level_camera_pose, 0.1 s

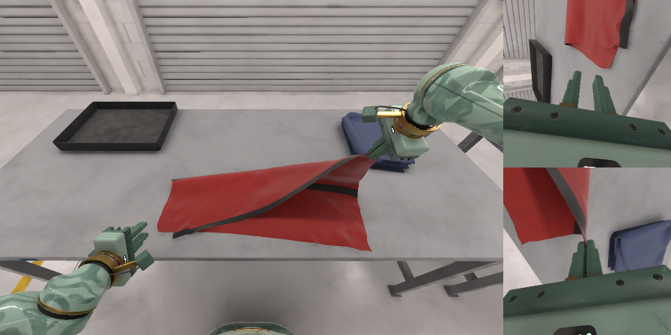R 312 352 358, 0 95 32, -2 -32 95, 2. L -283 490 210, 1 59 81, 0 81 -59, 20. Base. Head 0 49. Camera 1386, 0 75 66, 100 0 0
R578588339500595532498468595002 L429623303501559581500581441020 B500500500 E500500

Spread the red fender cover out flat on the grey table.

R578590334500595532498468595000 L429622303500559581500581441020 E499500
